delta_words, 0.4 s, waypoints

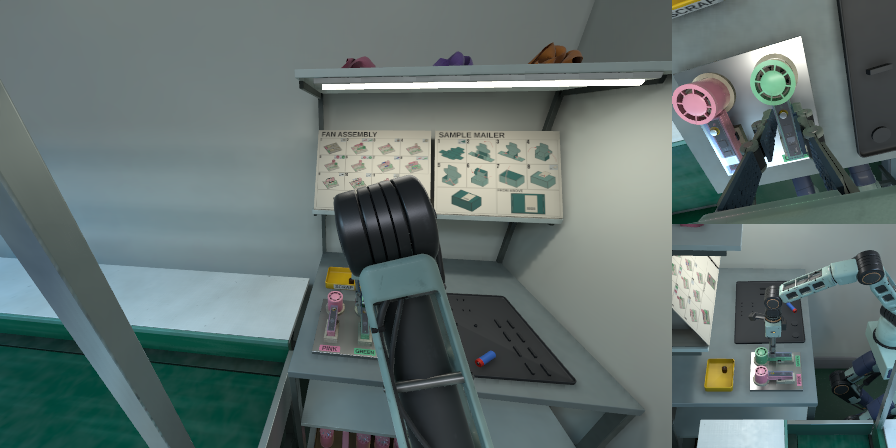R 94 528 532, 0 100 0, 99 0 -10, 24. Camera 605, 0 42 91, 100 0 0

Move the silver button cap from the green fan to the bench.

R down 1 away 1 close 24
